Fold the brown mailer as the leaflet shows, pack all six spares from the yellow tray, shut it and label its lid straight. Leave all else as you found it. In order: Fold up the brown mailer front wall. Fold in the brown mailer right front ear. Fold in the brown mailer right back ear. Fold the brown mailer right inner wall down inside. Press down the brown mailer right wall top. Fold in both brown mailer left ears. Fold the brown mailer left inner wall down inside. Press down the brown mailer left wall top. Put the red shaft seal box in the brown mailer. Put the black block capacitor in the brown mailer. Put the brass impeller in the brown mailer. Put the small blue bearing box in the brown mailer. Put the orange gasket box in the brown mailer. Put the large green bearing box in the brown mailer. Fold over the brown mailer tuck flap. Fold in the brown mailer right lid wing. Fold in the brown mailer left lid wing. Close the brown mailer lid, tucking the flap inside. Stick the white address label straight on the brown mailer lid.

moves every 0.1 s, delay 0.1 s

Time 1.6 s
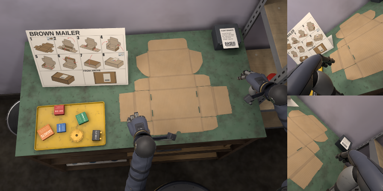C569 R611774360500600500477500597096t515488623i521606624m504606625r487607622l472604602e661773290 L502784319500600500523500403096t515512623i521394624m504394625r487393622l472396602e492798249

hold
B499500496
B495500487
B490500473
R502499498 B486501460
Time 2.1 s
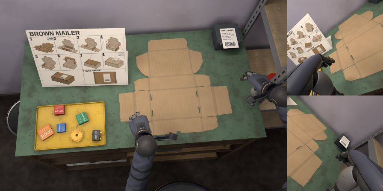C569 R617774357500600500481500598096t515488623i521606624m504606625r487607622l472604602e664773284 L506784320500600500519500402096t515512623i521394624m504394625r487393622l472396602e494798249

B482501449
L502499500 B478501440
R501500499 B475501433
B474502427
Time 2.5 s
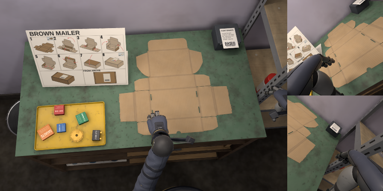C569 R643774336500600500498500600096t515488623i521606624m504606625r487607622l472604602e676773256 L527784319500600500502500400096t515512623i521394624m504394625r487393622l472396602e502798252

B473502424
B473502425
L500500500 B474502428
B475502433
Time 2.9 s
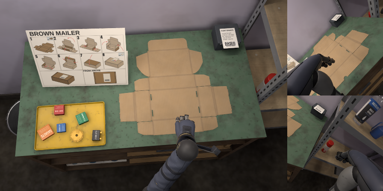C569 R670774303500600500521500598096t515488623i521606624m504606625r487607622l472604602e684773218 L553784313500600500479500402096t515512623i521394624m504394625r487393622l472396602e514798254

L499500500 B478501440
B481501450
B485501459
R499500502 L499501501 B490501471
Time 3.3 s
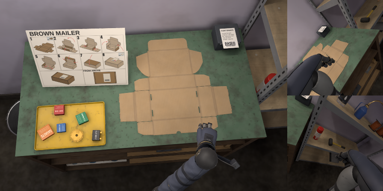C569 R682774279500600500535500594096t515488623i521606624m504606625r487607622l472604602e685773195 L569784305500600500465500406096t515512623i521394624m504394625r487393622l472396602e520798253

R499500502 B495500485
R498500503 L498501502 B497500500
B496500514
B493500530
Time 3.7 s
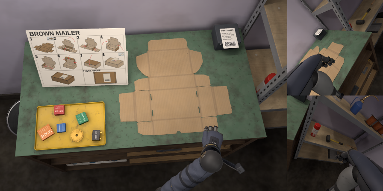C569 R684774273500600500538500593096t515488623i521606624m504606625r487607622l472604602e684773186 L571784303500600500462500407096t515512623i521394624m504394625r487393622l472396602e523798252

R499499500 B490500545
L498499499 B487500557
R498500501 B484499566
B483499572
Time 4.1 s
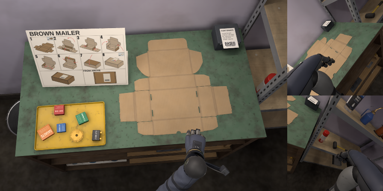C569 R669774285500600500524500597096t515488623i521606624m504606625r487607622l472604602e681773198 L552784299500600500475500403096t515512623i521394624m504394625r487393622l472396602e513798243

B483499573
B483499570
B484499564
B486500555
